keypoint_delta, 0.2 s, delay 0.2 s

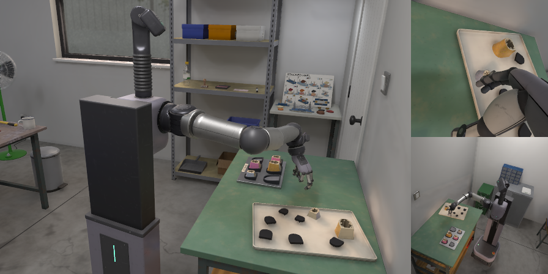R 392 580 1178, -2 95 32, 44 30 -85, 68, tips 12 -1 104, 20 80 106, 5 79 105, -8 34 56. Base. Camera 1505, 1 33 94, 100 -2 0

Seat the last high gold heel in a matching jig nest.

R541500376566505499512497471t500500500i500500500m500501500r500500500
